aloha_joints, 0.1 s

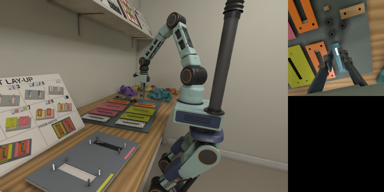R joints 45 27 14 114 -9 40 -30, 397 -241 67, 0 0 -100, 7 -100 0, 22. Torso joints 335. Base. Camera 47 845 359, 29 -93 -24, -95 -31 6
[0.788, 0.474, 0.244, 1.996, -0.165, 0.691, -0.517, 0.16, 0.335, 0.000, 0.000, 0.000]

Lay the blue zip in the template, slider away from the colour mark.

[0.784, 0.479, 0.240, 1.999, -0.169, 0.680, -0.512, 0.16, 0.334, 0.000, 0.000, 0.000]
